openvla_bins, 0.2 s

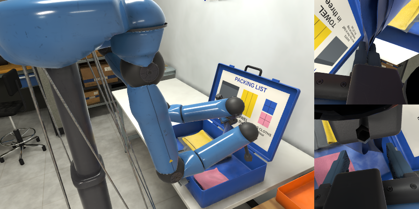R 366 170 1012, 14 30 94, 93 -37 -2, 72. L 343 75 1078, 14 30 94, -93 37 2, 6. Base. Camera 850, -7 -90 -43

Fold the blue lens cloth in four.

126 132 138 128 128 128 207 128 128 128 128 128 128 12 128 128 128
